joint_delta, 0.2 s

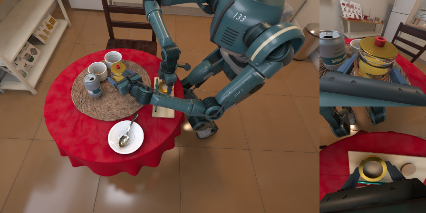R joints 88 7 -102 97 -92 78 -86, 379 44 23, -1 0 -100, 7 100 0, 73. L joints 39 8 -28 73 -99 55 -59, 594 -45 83, 32 -91 -27, -94 -33 -1, 84. Torso joints 262. Base. Camera 637 530 706, -23 -48 -85, -94 35 5

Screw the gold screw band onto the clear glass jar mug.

R500500500500500500500490 L500500500499500500499481 B500500500
